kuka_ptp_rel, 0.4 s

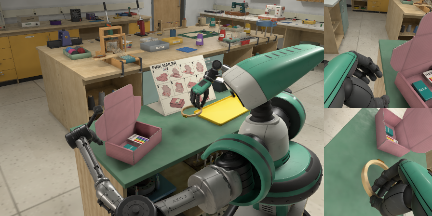R joints 55 79 -27 99 112 -85 -51, 468 -355 123, 2 -2 -100, 36 93 -1, 4, tips 15 37 123, 21 57 126, 4 54 123, -12 55 122, -28 53 109. L joints 83 71 -61 96 107 -50 28, 595 238 170, 2 -68 -74, -100 5 -7, 36, tips 15 -22 124, 21 -72 125, 4 -74 125, -13 -74 121, -28 -75 109. Torso joints 195. Base. Camera -133 835 734, 52 -74 -43, -82 -58 0

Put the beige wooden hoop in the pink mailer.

R: PTP_REL {A1 10.58, A2 -17.77, A3 -5.67, A4 -3.49, A5 -10.43, A6 -5.64, A7 5.63}
R: GRIP(0.0)
L: PTP_REL {A1 -0.65, A2 -1.93, A3 -0.28, A4 -1.11, A5 -1.04, A6 3.28, A7 4.69}
L: GRIP(30.7)
L: SET_thumb({thumb_x 0.0, thumb_y 1.6, thumb_z -0.1})
L: SET_index({index_x 0.0, index_y -1.2, index_z -0.3})
L: SET_middle({middle_x -1.0, middle_y 0.8, middle_z 0.0})
L: SET_ring({ring_x 0.0, ring_y 1.3, ring_z 0.0})
